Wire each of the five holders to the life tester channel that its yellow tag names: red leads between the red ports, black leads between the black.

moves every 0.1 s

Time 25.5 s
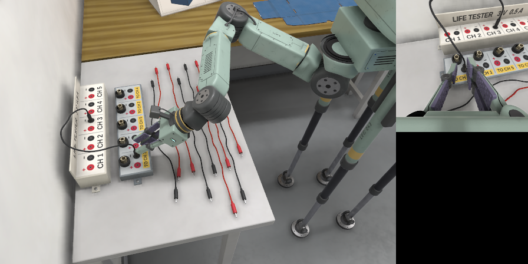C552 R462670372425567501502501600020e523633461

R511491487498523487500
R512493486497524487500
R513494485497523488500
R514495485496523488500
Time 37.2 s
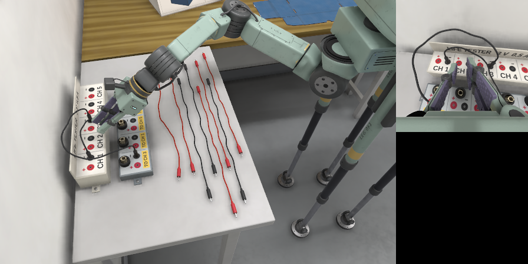C552 R435661387431567474466500594020e527637474

R515491557507490482500
R516494558508490482500
R516498556508491483500
R516502556508491485500
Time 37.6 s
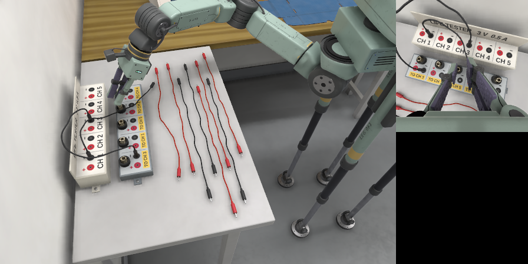C552 R441659410453584475453500588020e533634483

R516506556508491485500
R516510556509492485500
R515515554510492485500
R514520553510491484500
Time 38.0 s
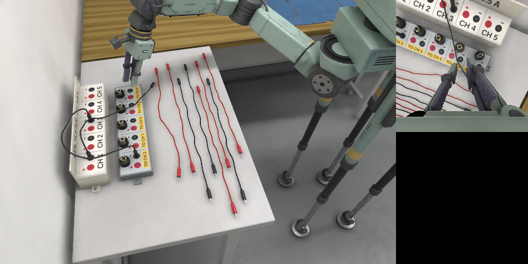C552 R448663433474595481442500582020e537634488

R513526549511491484500
R512533545512491485500
R510535535511492487500
R507533527510493490500
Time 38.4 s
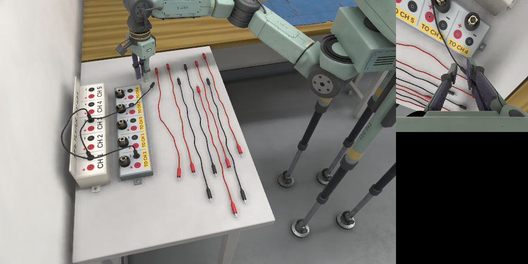C552 R452676450495600494432501574020e536637489

R504525516507495493500
R503517509504497496500
R501509504
hold
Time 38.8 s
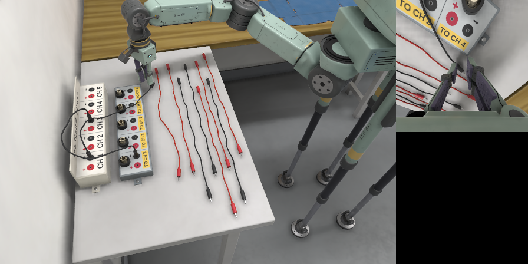C552 R453682454500600499430501571020e535639488

R500500500
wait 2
R501502499500496501500
R502504499499491502500
R502506499497485503500
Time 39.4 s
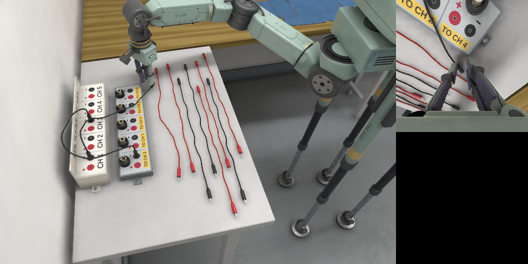C552 R454683454498600499425500567020e536640490

R502509498496482503500
R503513496496484502500
R503517495497489500500
R502519494498493498500
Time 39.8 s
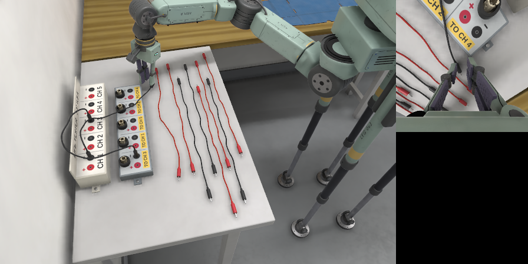C552 R454683455492599494414497551021e539642494

R502521494499496496488
hold
hold
hold
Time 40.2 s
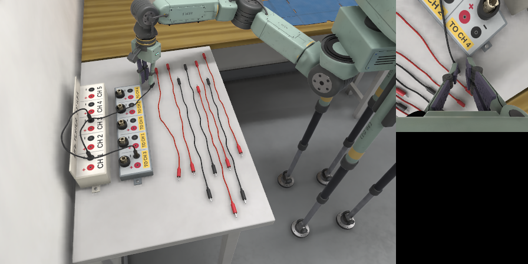C552 R453684455490599493414495550013e540643495

R505520491
hold
hold
hold
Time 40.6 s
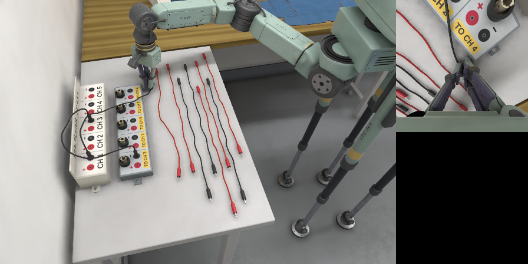C552 R455687453495600493412499548007e538644494

R500507499500500499512
hold
hold
hold
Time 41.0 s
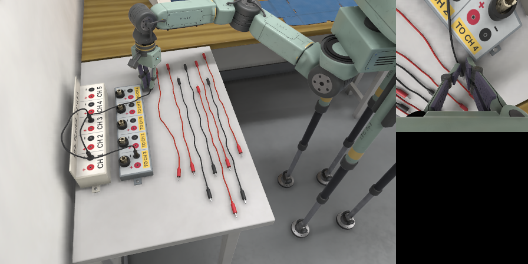C552 R455687453496600493412500548018e538644494

R498505500
R498500501
R498493501
R499486501
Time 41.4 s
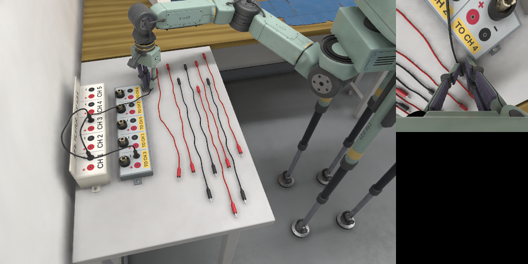C552 R455687453496600493412500548018e538643493

R500482501
R500488501
hold
hold
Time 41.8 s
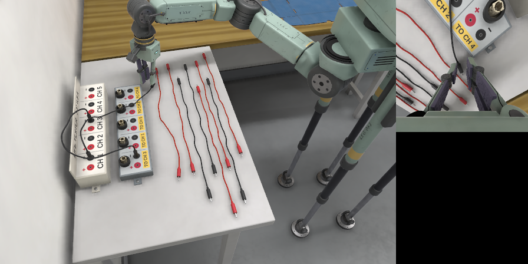C552 R455682453496600493412500548020e538641493

hold
R501505500498498500500
R501510499496496501500
R501513499496496502500
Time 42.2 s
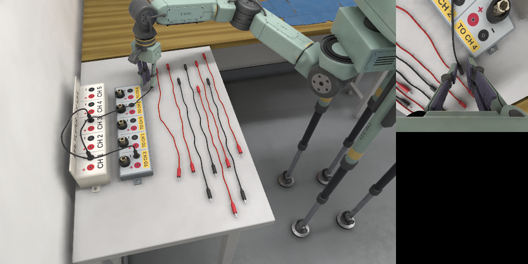C552 R455684453495599489411500545020e539643494

R501513499497497502500
R500513498
R499508500
hold
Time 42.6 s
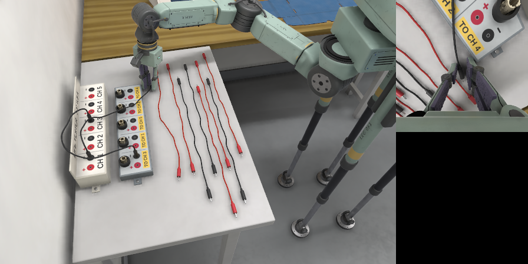C552 R455688453494599487410500543020e540646496

hold
R500501499500500500489
hold
hold
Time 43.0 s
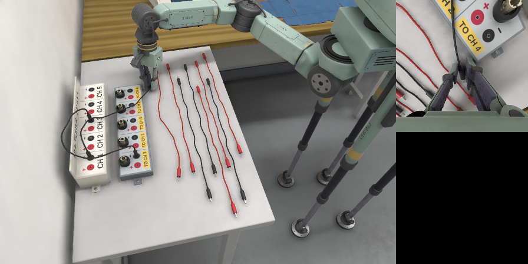C552 R455689453494599487410500543013e540646496

hold
hold
hold
R500500500500500500497
hold
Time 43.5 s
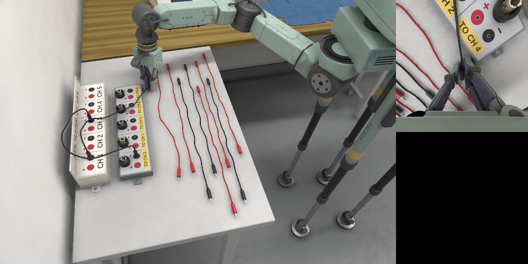C552 R455689453494599487410500543010e540646496

hold
hold
hold
R500497500
R501493499499501500500
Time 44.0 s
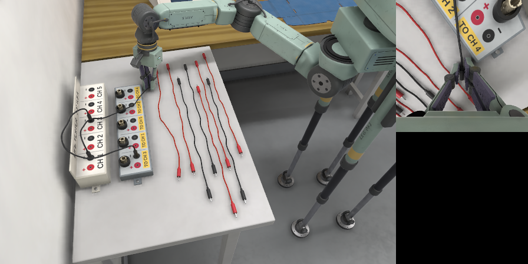C552 R455688453494599487410500543010e540646496

R506486496497504501500
R513479492494507503500
R520472483491512506500
R524469475488516508500
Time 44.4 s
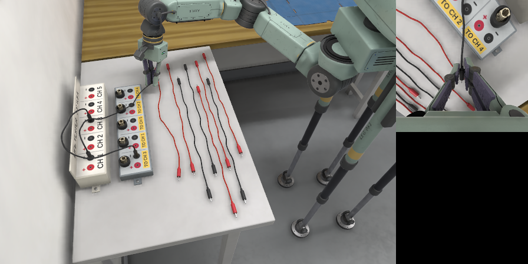C552 R460680449488597480415500552010e545644501

R524472465486518510500
R521478459486518511500
R517485453487518511500e514504511
R512490449488519512500
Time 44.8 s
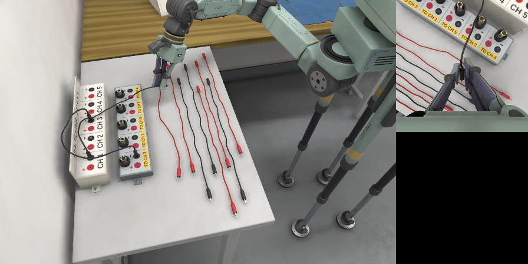C552 R469670432466589469432499573010e555644508

R504496448489519513500
R498501449490518514500
R491505448490518515500e482494485
R483508451491518516500e472497477
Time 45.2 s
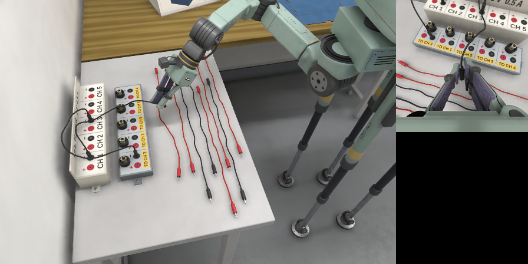C552 R469670410441575470454500589010e551641505

R475511457493517515500
R470511463495516514500
R467509474497512511500
R467507481498508508500
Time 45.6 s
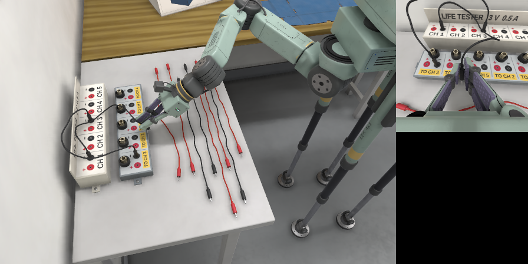C552 R458674394422559479474500597010e537642492

R471505490499504505500
R476504494500502502500
R483502498
R489501499
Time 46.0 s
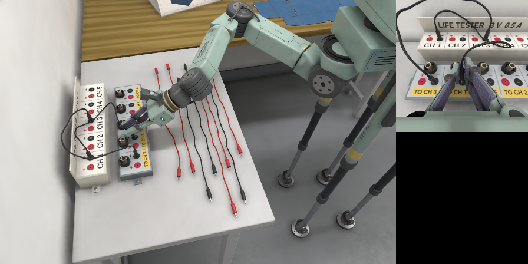C552 R448676391419556482478500598010e532645486

hold
R498500501
R499500501
hold
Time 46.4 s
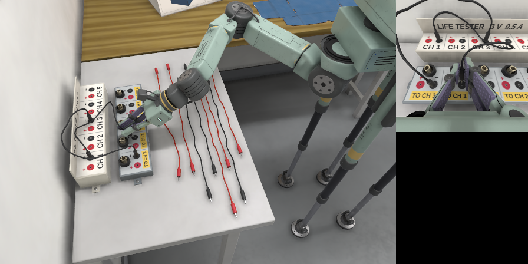C552 R447676391419556482478500598010e531645485

hold
R501501501
R502503502
R502505502
R502505501
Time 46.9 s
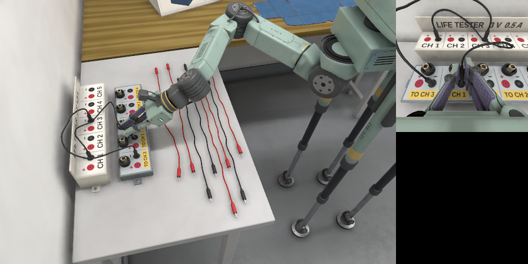C552 R447677391419556482478500598010e532646486

R501504499
R501504499
R503503500
R506501501
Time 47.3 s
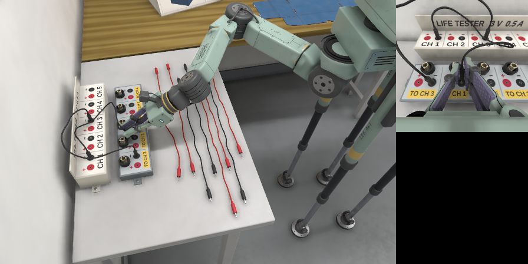C552 R448677391419555482478500598010e532646486

R508500501
R508500501
R508500501
R508500501500500499495
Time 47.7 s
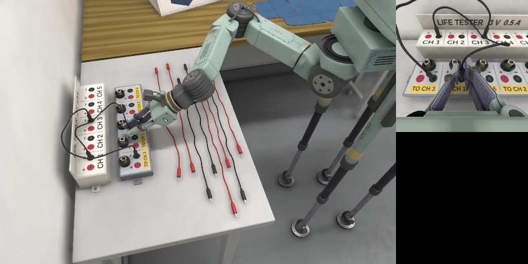C552 R450677392419555482478500598010e533646488

R505501500
R502503500
hold
hold
